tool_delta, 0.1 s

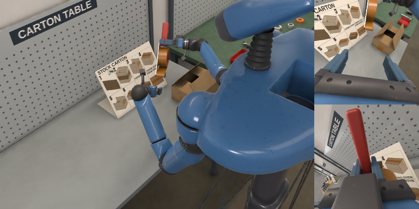R 5 1012 1612, -98 0 19, 16 59 79, 26. L -59 1041 1233, 16 57 80, 98 0 -20, 93. Base. Camera 1348, -2 68 73, 100 2 0

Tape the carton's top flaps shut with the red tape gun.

R501499499500500500474 L500501500500500500501 B526483449
